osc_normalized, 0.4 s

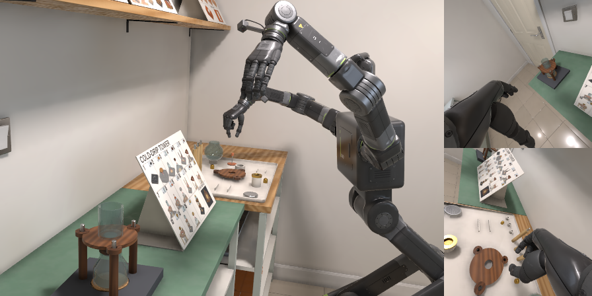R 511 -312 192, 3 2 -100, 82 58 3, 15, tips 15 26 124, 15 68 125, 6 43 75, -10 40 66, -21 39 60. L 519 480 467, 0 0 -100, -47 -88 0, 96, tips 15 12 123, 21 -106 124, 4 -106 125, -13 -107 122, -28 -104 102. Base. Camera 651 1663 597, -5 -97 -23, -100 3 6

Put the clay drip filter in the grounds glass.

[-0.050, -0.572, -0.150, 0.004, -0.003, 0.001, 0.69, 0.000, 0.000, 0.000, 0.000, 0.000, 0.000, 0.000, 0.000, 0.000, 0.000, 0.000, 0.000, 0.000, 0.000, 0.000, 0.000, -0.002, 0.001, 0.003, -0.001, 0.000, -1.00, 0.000, 0.000, 0.000, 0.000, 0.000, 0.000, 0.000, 0.000, 0.000, 0.000, 0.000, 0.000, 0.000, 0.000, 0.000, 0.000, 0.000, 0.000]
